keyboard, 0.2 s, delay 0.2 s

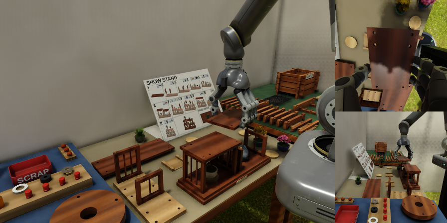R 221 335 830, -1 100 -4, 73 -3 -68, 104, tips 0 -64 176, 30 63 178, 0 63 178, -30 63 178. Base. Camera 524, -1 35 94, 100 3 0

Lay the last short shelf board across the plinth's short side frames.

> d2 f15 e1 x15
